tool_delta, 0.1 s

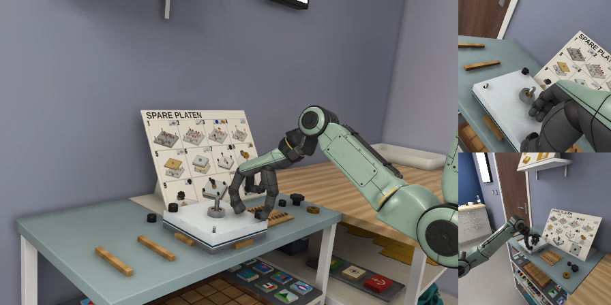R 82 310 897, -3 100 1, -87 -3 49, 45, tips 19 22 149, 30 86 150, 8 86 150, -13 48 79. Base. Camera 377, 2 19 98, 100 -9 0

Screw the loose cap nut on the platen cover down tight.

R502515500499500500496t500504500i500500500m500499500r500500500 B500500500
